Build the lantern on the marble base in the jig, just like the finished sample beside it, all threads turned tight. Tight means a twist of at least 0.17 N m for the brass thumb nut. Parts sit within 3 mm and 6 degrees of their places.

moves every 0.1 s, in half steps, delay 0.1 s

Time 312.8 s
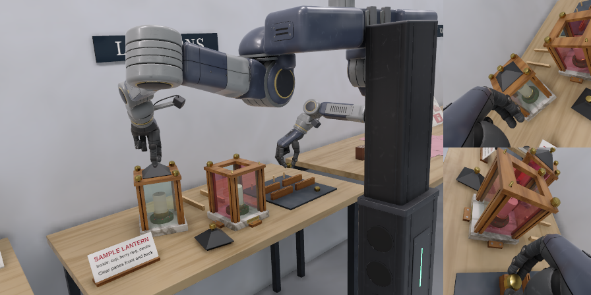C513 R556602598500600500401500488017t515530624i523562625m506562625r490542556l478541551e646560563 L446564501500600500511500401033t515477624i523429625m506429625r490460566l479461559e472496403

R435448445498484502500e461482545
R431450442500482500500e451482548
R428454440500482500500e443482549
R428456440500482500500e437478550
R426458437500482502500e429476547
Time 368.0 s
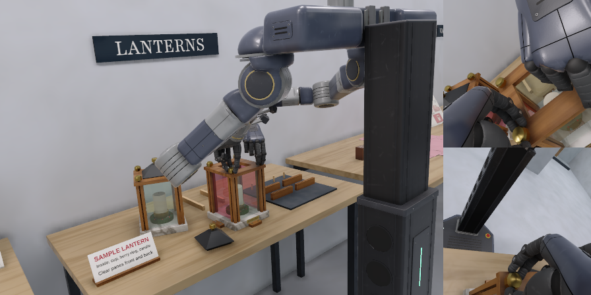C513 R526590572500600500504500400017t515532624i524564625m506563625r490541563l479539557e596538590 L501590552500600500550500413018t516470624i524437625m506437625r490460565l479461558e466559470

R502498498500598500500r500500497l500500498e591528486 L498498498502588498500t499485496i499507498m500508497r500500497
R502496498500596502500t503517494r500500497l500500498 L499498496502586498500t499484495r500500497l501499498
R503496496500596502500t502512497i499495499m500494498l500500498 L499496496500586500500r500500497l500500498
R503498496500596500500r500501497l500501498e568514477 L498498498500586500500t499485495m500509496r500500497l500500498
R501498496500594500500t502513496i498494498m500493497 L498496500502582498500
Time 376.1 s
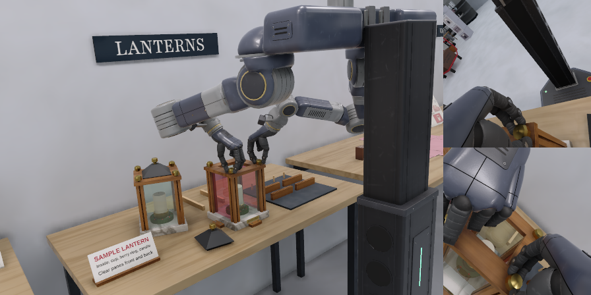C513 R526590571499600500429500570014t508533623i524561625m506563625r490543556l478541551e619559577 L500590552501600500414501550013t520466624i523436625m505440624r490457556l478458551e462534494

L501494494500504502500t493467483
Rt516536482m500482491
hold
Rt509520494i498491497m500491496 Lt495483494i498509497m501507497
R502494500t499500500i500499500m499500500 Lt501500500i499500500m500501500
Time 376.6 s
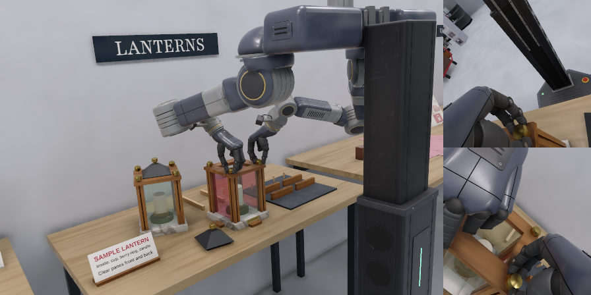C513 R526590571499600500431500572014t509533623i524561625m506563625r490543556l478541551e617560577 L500590552501600500415501553013t519466624i525437625m505440624r490457556l478458551e463533496

Rt499499500i500501500m499501500 Lt500501500i500499500m500499500
Rt500498500i500502500m499502500 L501494496t499502500i500498500m500497500
Rt500498499i500503499m499504500 Lt499502499i500497499m500496499
Rt502492499i500507499m499508500r500499502l500499501 Lt498507500i500493500m500492500r500501502l500501501
Rt504491500i499510500m501507500r500498506l501498505 Lt496508500m501492500r500500504l501503503
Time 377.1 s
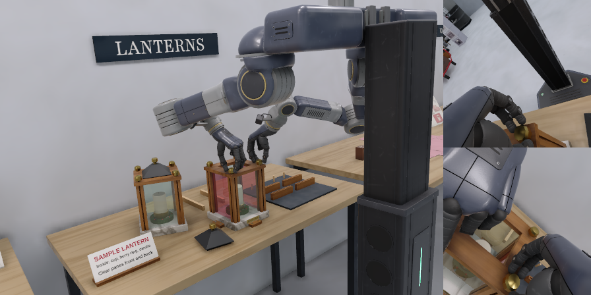C513 R526589572500600500431500573022t508529623i524566625m504567625r490543556l478541551e617560577 L500589552500600500415500553022t520471624i524433625m504436625r490457556l478458551e463533496

Rt505494501i500506501r500499504l500499504 Lt496506500i500498500r500501504l500501504
Rt504498501l500499502 Lt497502500i499501500m502498500r500503504l500501503
Rt503500501i500499500m501500500r501498503l501499504 Lr500502504l500501505
Rr501498504 Lr500502503
Rt501500500l501500504 Lr500500502l501500504
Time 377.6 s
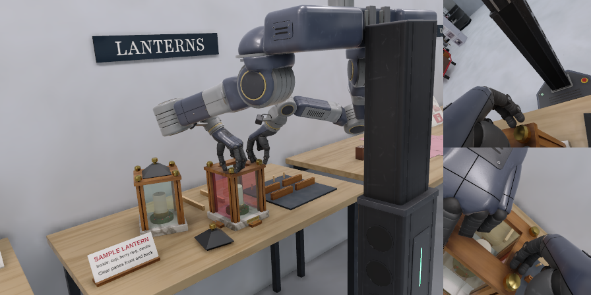C513 R526589571500600500431500573036t514521624i524573625m506572625r490540562l478539557e617560577 L500589552500600500416500553034t515478624i524429625m506429625r490460563l478461557e463533496

Rr500500502 Lr500500502
hold
Rr499501501 L500494498r500500502
L500484498
Rr500501501 L500472498
L501464496e495478505
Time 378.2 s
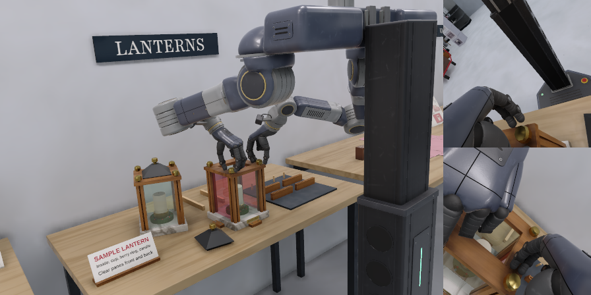C513 R526589571500600500431500573036t515521624i524572625m506572625r490540565l479539560e617560577 L500588552500600500416500554034t515478624i523429625m506429625r490460566l479461560e463532496

L499464494500496502500
L493472489500490500500
L484478482500482500500
L477482475500472500500
R500494498 L474484472500466500500
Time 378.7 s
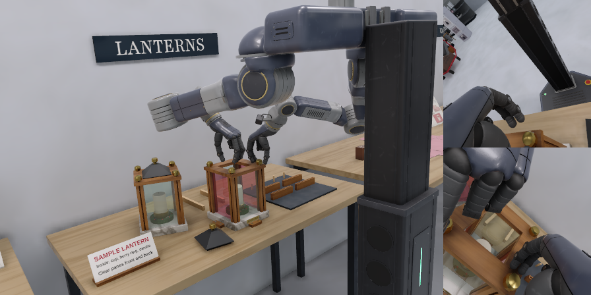C513 R526589571500600500431500573036t515521624i524572625m506572625r490540566l479539560e617560577 L498580550500600500412500547034t515478624i523429625m506429625r490460566l479461560e460529492

R501484496 L472486470500464500500e474502442
R501472496 L470486470500466500500e476500440
R502464498 L470488470500466500500e480504441
R499466496500498500500 L472488470500464498500e482504437
R491474489500496500500 L472488472500464500500
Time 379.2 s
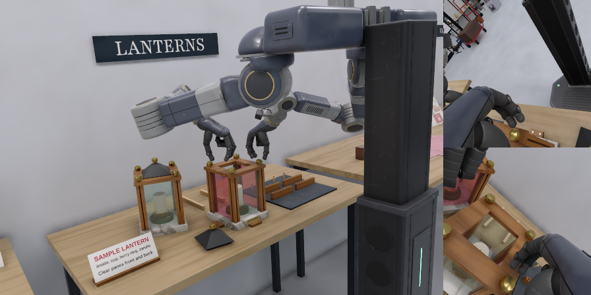C513 R526584571500600500431500573036t515521624i524572625m506572625r490540566l479539560e615558579 L490576543500600500401500516034t515478624i523429625m506429625r490460566l479461560e453530476

R475482474500492500500 L472490470500464500500
R454486455500486500500e440486514 L472490470500464500500
R437490441502480500500e422484511 L470490470500464500500
R429492432502476500500e415486504 L470492470500464500500
R425496427500476500500e414486496 L470492470500466500500
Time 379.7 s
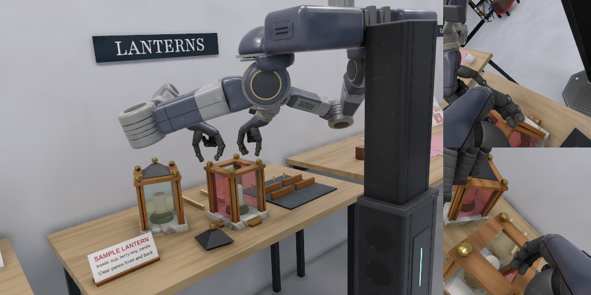C513 R517579562500600500424500565036t515521624i524572625m506572625r490540566l479539560e601554582 L482573535500600500402500480034t515478624i523429625m506429625r490460566l479461560e450531458

R427500429500476500500e417486491 L472490472500466500500
R434506434500478502500e429490486 L474490472500464500500
R443510444500480502500e444494484 L474490470500464500500
R450518451500484502500e456498482 L474490472500464500500
R456528456500484502500e464502481 L474492472500464500500
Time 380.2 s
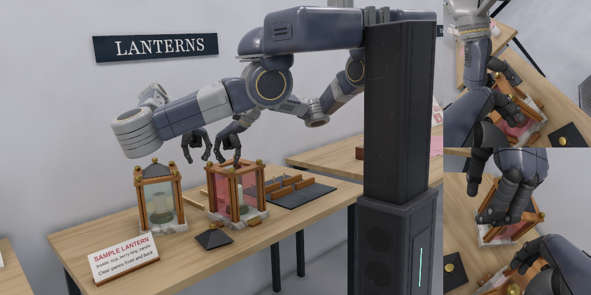C513 R497580544500600501412500547036t515521624i524572625m506572625r490540566l479539560e580551579 L473571527500600500414500448034t515478624i523429625m506429625r490460566l479461560e452532441

R461538460500486500500 L474492472500466500500
R466546465500488500500 L474490472500466500500
R470554470500490502500 L472490472500464502500e517494452
R475560474500492502500 L474492472500464502500e519492452
R483568479498492502500 L474492472500464500500e520494456
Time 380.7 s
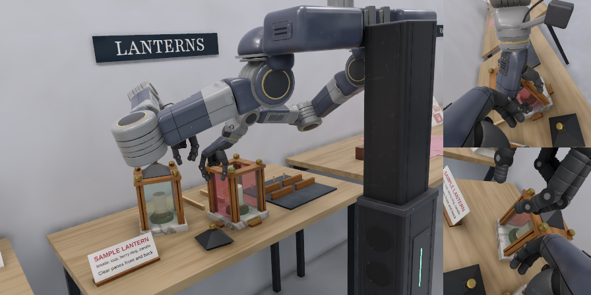C513 R486592534500600501406500535036t515521624i524572625m506572625r490540566l479539560e571553573 L465569519500600500437500423034t515478624i523429625m506429625r490460566l479461560e456532426

R486574484500494502500 L474490472500464500500
R489578488500496502500 L474490472500466500500
R495578491e502522482 L474490472500466500500
R499568496 L474492472500464500500
R500552500 L474490472500464500500
